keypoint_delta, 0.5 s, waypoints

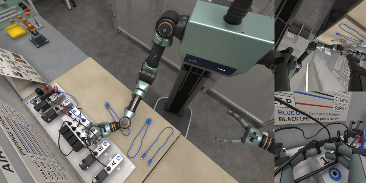R -275 875 219, -95 10 -29, -30 -6 95, 14, tips 0 -15 128, 12 16 129, -12 17 130. L 454 722 234, -75 35 57, -45 36 -82, 126, tips 0 75 145, 12 -74 147, -12 -74 147. Base. Camera 1780, 2 86 51, 100 -2 0

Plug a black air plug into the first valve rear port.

R544485524501500496499500505t500498500i500499501m500499500 L500501499500499500500499500 B500500500
